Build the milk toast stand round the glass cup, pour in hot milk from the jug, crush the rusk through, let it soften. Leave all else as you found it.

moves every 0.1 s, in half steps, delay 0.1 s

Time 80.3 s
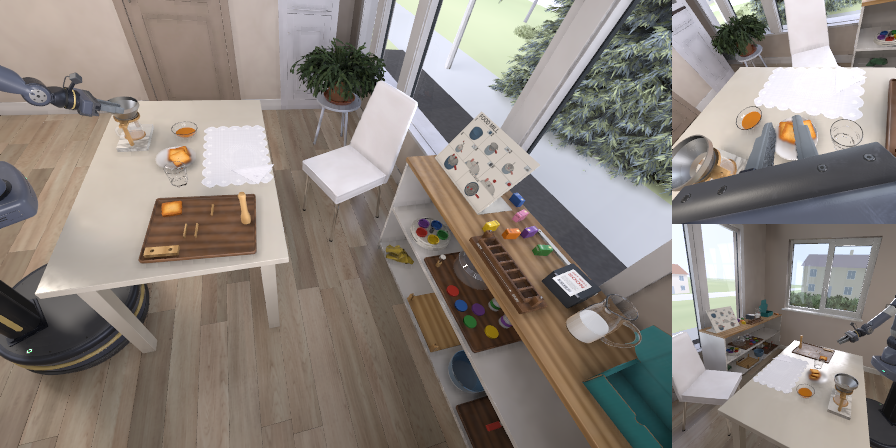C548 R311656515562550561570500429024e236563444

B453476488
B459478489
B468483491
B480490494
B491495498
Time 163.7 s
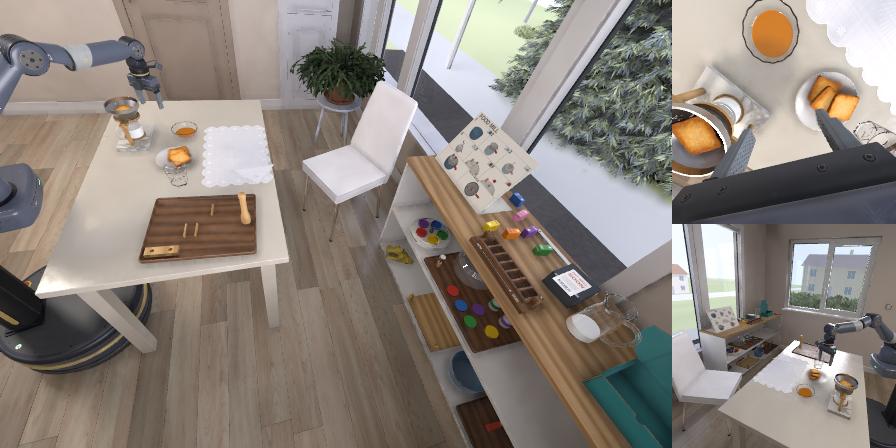C548 R313679569500600500596500471081e270607497

hold
hold
R499498498 B497497500
B487490500
B474481501
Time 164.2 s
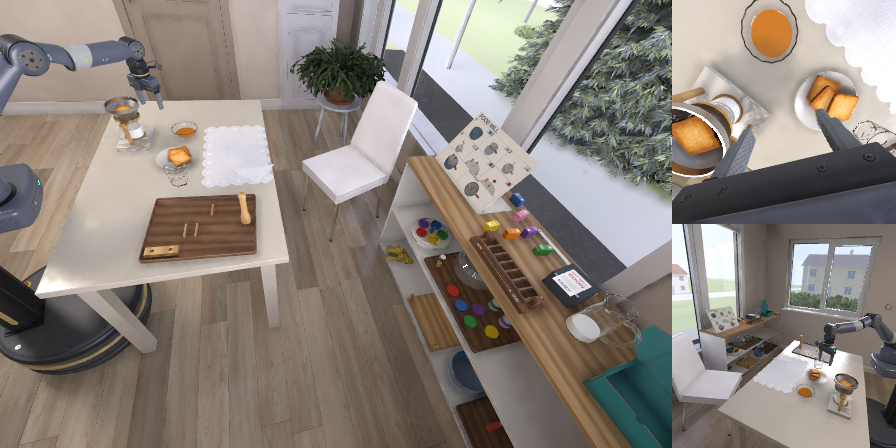C548 R312679568500600500596500471081e270607496

B464473501
B459469501
B461470501
B467475502
B478483501
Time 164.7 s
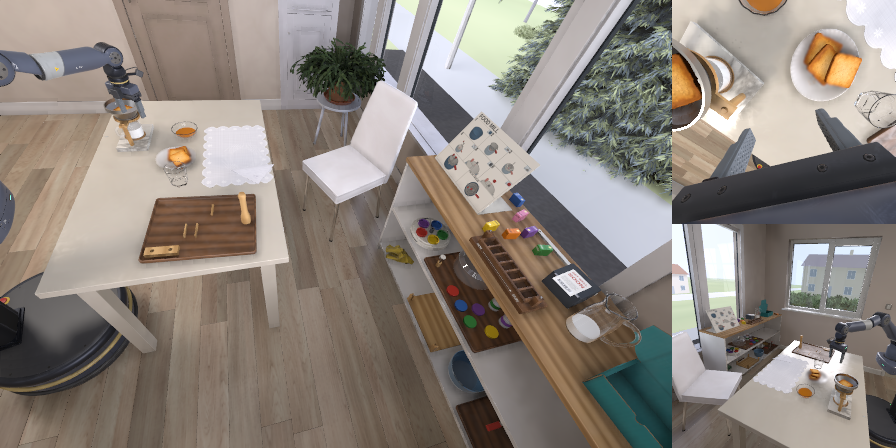C548 R301678545500600500596500471081e260606475

B491493500
B498494500
B497486500
B492474500
B487464501
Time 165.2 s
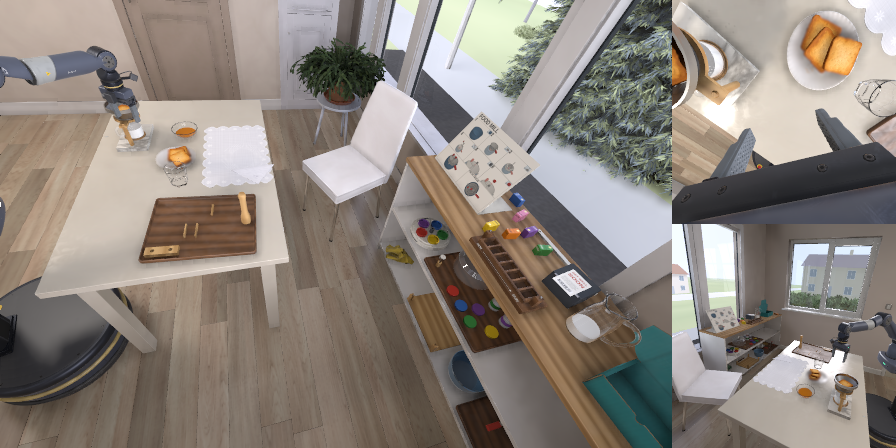C548 R300679537500600500596500472081e257607466

B484455501
B483449501
B482444501
B480440501
B480439501
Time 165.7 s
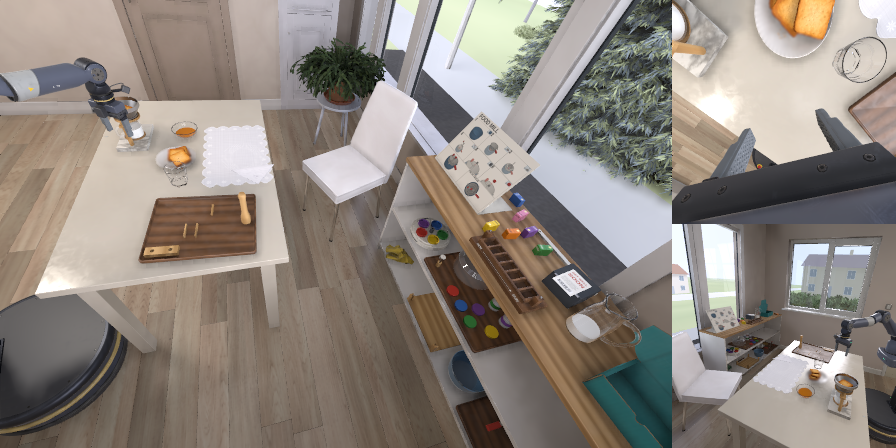C548 R305678505500600500596500472081e263607433

B479438501
B480441501
B482446500
B484451500
B487459501
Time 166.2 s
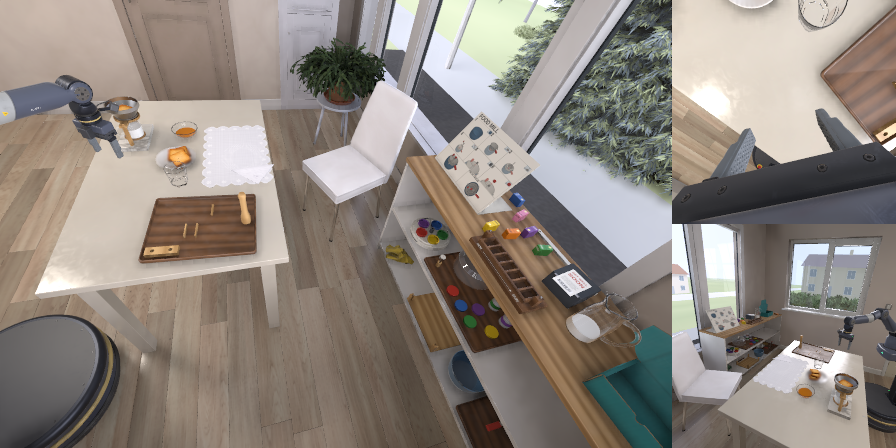C548 R310679476500600500596500472081e268607406

B489468501
B492478500
B496488500
B501495500
B508492500
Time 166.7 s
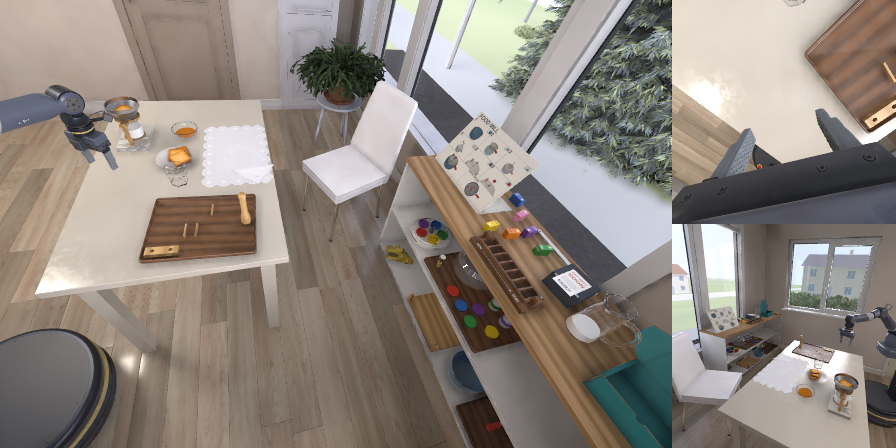C548 R313678462500600500596500472081e271607390

B515483500
B522473501
B528465501
B534459501
B538455501
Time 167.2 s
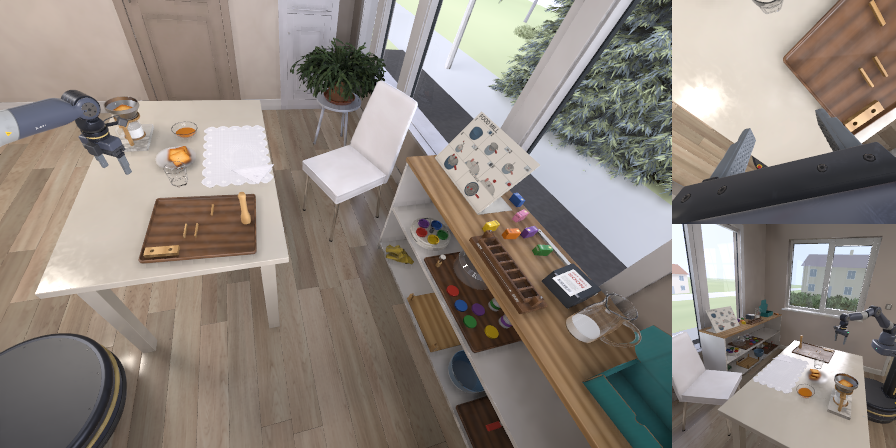C548 R329678456500600500596500472081e284607385

B540453501
B541451501
B540452501
B537455501
B534459501
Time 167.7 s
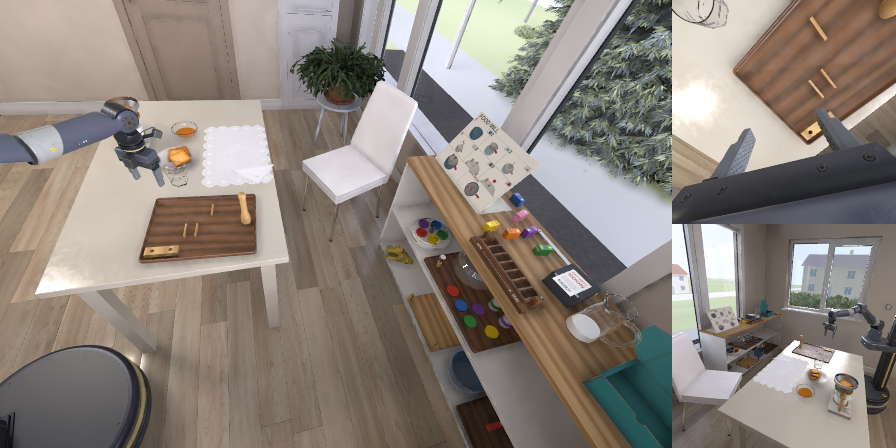C548 R363679444500600500596500473081e322607371

B529465501
B523473500
B516481500
B508490500
B505497500
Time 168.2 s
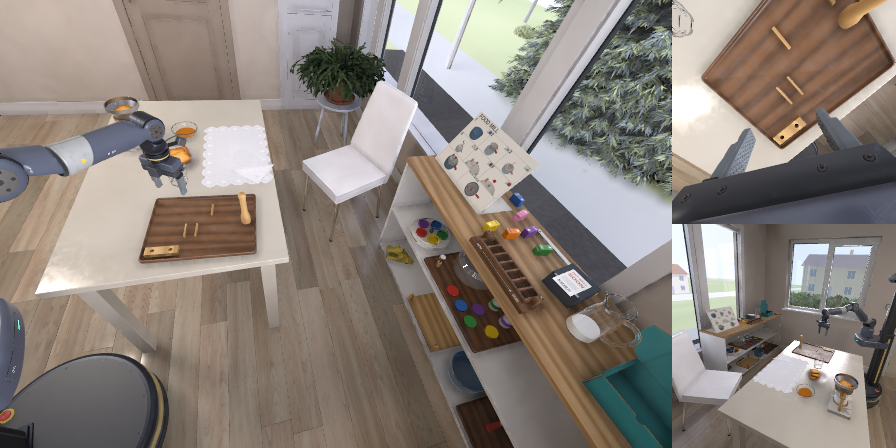C548 R379679438500600500596500473081e337607365

B513497501
B526493501
B539489501
B549487501
B555485502
